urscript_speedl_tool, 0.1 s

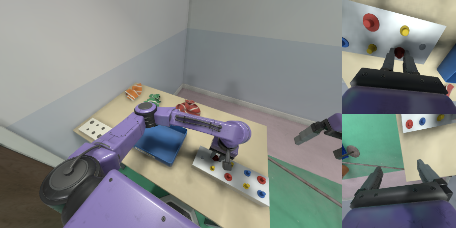R 486 351 171, 0 100 0, -88 0 47, 94. L 214 533 210, 0 100 0, -88 0 47, 26. Base. Head 28 48. Camera 1389, 0 74 67, 100 0 0

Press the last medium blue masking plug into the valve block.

speedl(in_tool([0.000, 0.000, 0.000, 0.00, 0.00, 0.00]), a=5) # right
rq_move(0) # right
speedl(in_tool([0.004, -0.003, -0.049, 0.02, 0.03, 0.00]), a=5) # left
rq_move(184) # left
set_base([0.000, 0.000, 0.00])
set_head([0.00, 0.00])
